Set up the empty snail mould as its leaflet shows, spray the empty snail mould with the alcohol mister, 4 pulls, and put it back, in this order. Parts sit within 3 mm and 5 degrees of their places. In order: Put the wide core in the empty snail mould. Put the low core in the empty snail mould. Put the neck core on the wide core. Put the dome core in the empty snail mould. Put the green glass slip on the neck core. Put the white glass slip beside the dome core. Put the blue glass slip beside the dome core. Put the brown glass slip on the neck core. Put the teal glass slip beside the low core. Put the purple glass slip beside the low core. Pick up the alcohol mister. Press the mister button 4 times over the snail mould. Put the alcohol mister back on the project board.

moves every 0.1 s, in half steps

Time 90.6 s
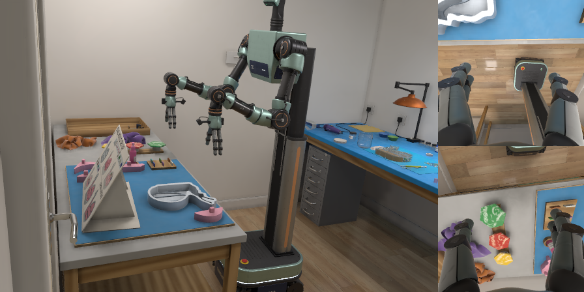C518 R445633763500600500532500405126t500425646i512574647m488574647e518592791 L505633664500600500468500595126t500575645i512426647m488426647e577601686

R502498501 L502498501
B501500503
B503500510
B506499520
B510499530
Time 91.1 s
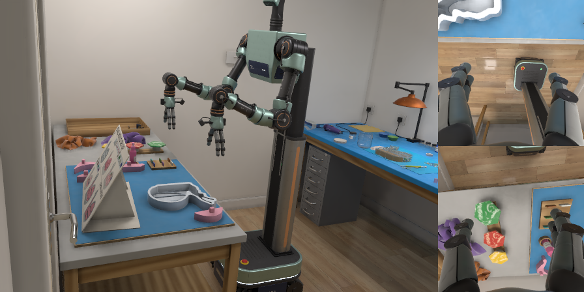C518 R444633756500600500536500407126t500425646i512574647m488574647e516592788 L508633660500600500464500593126t500575645i512426647m488426647e578601685

B513499539
B515499549
B518499557
B520499562
B522499568
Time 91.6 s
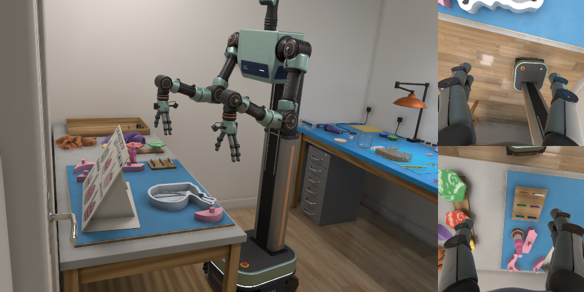C518 R440633724500600500555500416126t500425646i512574647m488574647e504592771 L522633643500600500445500584126t500575645i512426647m488426647e586601682

B523500573
B524500578
B525499580
B525499580
B525499580
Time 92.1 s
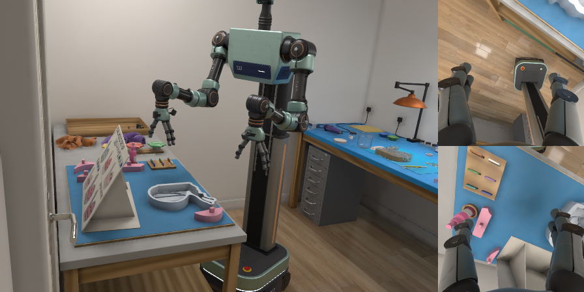C518 R445633682500600500575500434126t500425646i512574647m488574647e494592742 L546634625500600500425500566126t500575645i512426647m488426647e598601680

B524499578
B524499576
B522500570
L501498503 B520500565
B518499558
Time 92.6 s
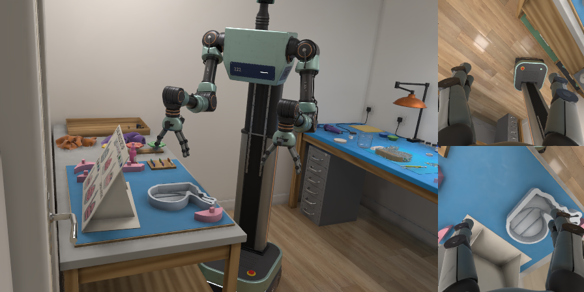C518 R463634639500600500591500458126t500425646i512574647m488574647e493592713 L577634614500600500409500542126t500575645i512426647m488426647e610601682

B516499551
B513499543
B510499532
B507499522
B504500512
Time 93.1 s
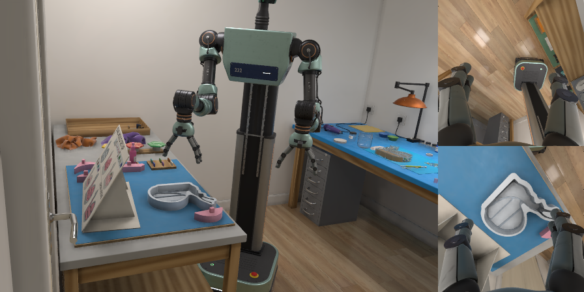C518 R475633623500600500595500470126t500425646i512574647m488574647e495592698 L590634613500600500405500530126t500575645i512426647m488426647e615601684

hold
hold
hold
hold
hold
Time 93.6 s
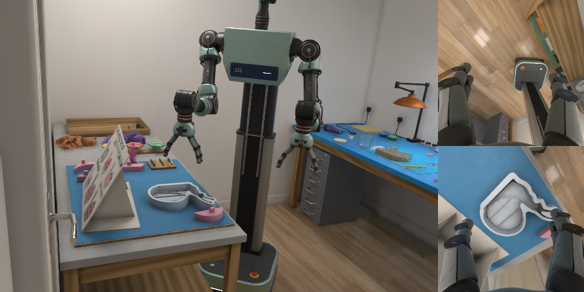C518 R475633622500600500596500471126t500425646i512574647m488574647e496592698 L591633613500600500404500529126t500575645i512426647m488426647e615601684

R490500511500502500500t500503500i500497500m500497500 Lt500497500i500504500m500504500
R478500523498504499500t500512500i500489500m500489500 Lt500488500i500512500m500512500
R458504542496508498500i500488500m500488500 Lt500488500i500512500m500512500
R438506559496512498500t500510499i500489499m500489499 Lt500490500i500511500m500511500
R422512574496514498500t500507499i500490499m500490499 Lt500493500i500511500m500511500
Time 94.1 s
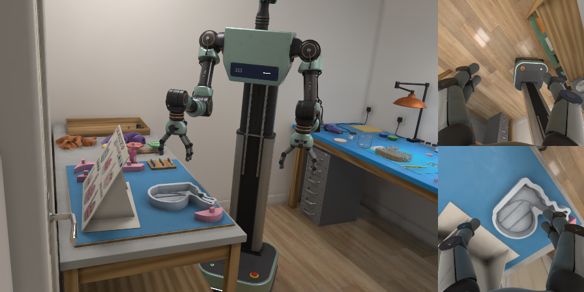C518 R465635632501600498593499464104t500439646i512559647m488559647e489596705 L591633613500600500404500529104t500562646i512441647m488441647e615601684

R413514580496516498500t500506500i500489500m500489500 Lt500494500i500511500m500511500
R409518583495518497500t500506500i500488500m500488500 Lt500495500i500511500m500511500
R411518584495518497500t500506500i500487500m500487500 Lt500494500i500511500m500511500
R411520584496518498500t500508500i500488500m500488500 Lt500493500i500511500m500511500
R411522584496518498500t500508500i500488500m500488500 Lt500492500i500511500m500511500
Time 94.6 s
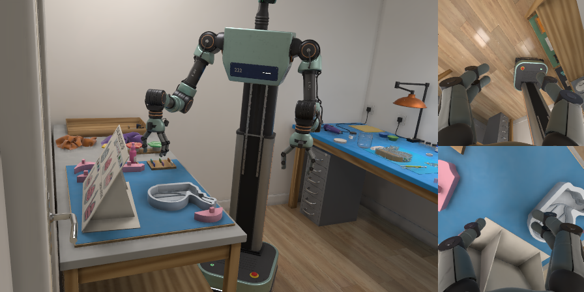C518 R440640654502600493586495449076t500449646i512541647m488541647e463597731 L591633613500600500404500529077t500552646i512458647m488458647e615601684

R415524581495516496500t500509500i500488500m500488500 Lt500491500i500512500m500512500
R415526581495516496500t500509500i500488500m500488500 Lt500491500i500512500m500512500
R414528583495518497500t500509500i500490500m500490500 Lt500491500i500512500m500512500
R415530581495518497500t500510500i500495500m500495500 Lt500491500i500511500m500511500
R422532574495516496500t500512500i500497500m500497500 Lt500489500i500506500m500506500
